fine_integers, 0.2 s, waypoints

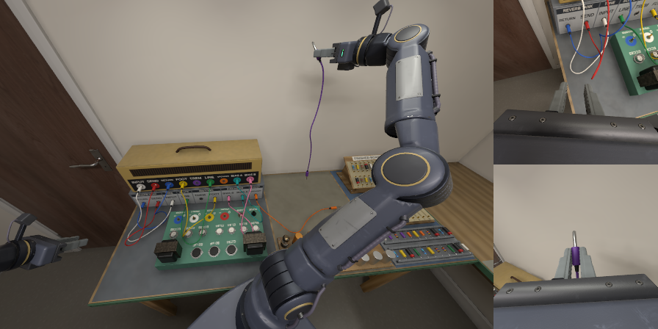R 375 -649 682, 99 -7 -13, -7 -100 0, 12. L 588 219 205, 36 -49 -80, -81 -59 0, 28. Base. Head -40 41. Camera 37 -55 760, 58 -48 -66, -64 -77 0
37509,-64890,68236,23289,-897,20374,1227,58786,21920,20459,24367,-12344,8162,2775,0,0,0,-6979,7154

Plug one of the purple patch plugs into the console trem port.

37511,-64886,68244,23290,-899,20374,0,58782,21907,20464,24366,-12344,8162,2775,-5,6,-3,-6974,7154
